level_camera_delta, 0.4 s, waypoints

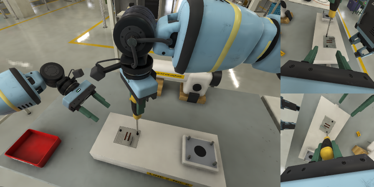R -8 294 248, -1 100 1, -46 -1 89, 29. L -144 389 300, 77 53 -36, -42 -1 -91, 60. Base. Head 6 45. Camera 527, 0 70 71, 100 0 0

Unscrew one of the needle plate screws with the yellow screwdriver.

R500500498499608501471 L500500499501501501500 B500500500
